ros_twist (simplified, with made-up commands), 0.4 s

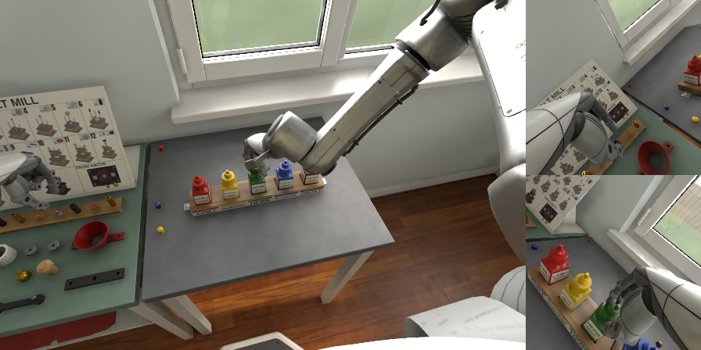R 577 -102 109, -1 2 -100, 96 27 0, 27, tips 15 27 134, 26 70 135, 7 69 134, -11 46 61. L 538 363 191, 0 0 -100, -98 21 0, 13, tips 15 -30 134, 17 -71 135, 7 -47 81, -11 -44 72. Base. Head -13 51. Camera 128 -15 655, 61 -14 -78, -23 -97 0

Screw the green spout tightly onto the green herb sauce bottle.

right_twist: {linear: {x: -0.007, y: -0.006, z: -0.002}, angular: {x: -0.02, y: 0.01, z: -1.95}}
right_gripper: {position: 0.011}
right_thumb: {thumb_x: 0.000, thumb_y: 0.000, thumb_z: 0.000}
right_index: {index_x: 0.000, index_y: 0.000, index_z: 0.000}
right_middle: {middle_x: 0.000, middle_y: 0.000, middle_z: 0.000}
right_ring: {ring_x: 0.000, ring_y: 0.000, ring_z: 0.000}
left_twist: {linear: {x: 0.000, y: 0.000, z: 0.000}, angular: {x: 0.00, y: 0.00, z: 0.00}}
left_gripper: {position: 0.013}
left_thumb: {thumb_x: 0.000, thumb_y: 0.000, thumb_z: 0.000}
left_index: {index_x: 0.000, index_y: 0.000, index_z: 0.000}
left_middle: {middle_x: 0.000, middle_y: 0.000, middle_z: 0.000}
left_ring: {ring_x: 0.000, ring_y: 0.000, ring_z: 0.000}
cmd_vel: {linear: {x: 0.000, y: 0.000}, angular: {z: 0.000}}
head: {pan: 0.00, tilt: 0.00}
